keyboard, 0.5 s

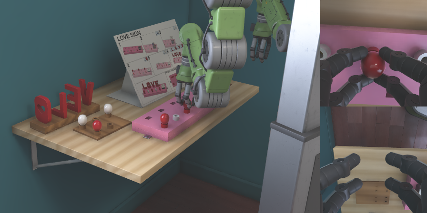R 437 558 1844, 0 100 0, -49 0 -87, 30, tips 18 -23 146, 18 23 147, -18 23 146, -18 -23 147. L 124 659 1564, -1 100 0, -51 0 -86, 12, tips 19 13 146, 18 -15 146, -18 -5 146, -18 7 146. Base. Camera 732, 2 40 92, 100 -4 0

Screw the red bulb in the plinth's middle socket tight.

R> x1 L> e61 x12
